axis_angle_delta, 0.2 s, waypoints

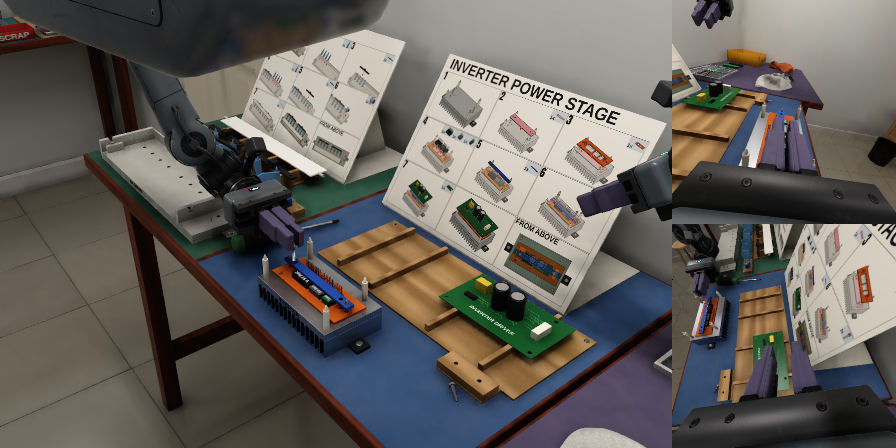R 462 -166 207, 12 76 -64, 99 -16 0, 22. L 251 180 99, -16 -98 -10, -99 16 2, 7. Base. Camera -281 -431 601, 62 60 -51, 70 -72 -1

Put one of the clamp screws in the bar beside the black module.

right position: 0.0 0.0 0.0; rotation: -0.99 0.11 0.08 0.1
left position: 0.1 -0.1 -0.3; rotation: -0.95 -0.30 0.00 1.1; gripper: 0.0
base: 0.0 0.0 0.1
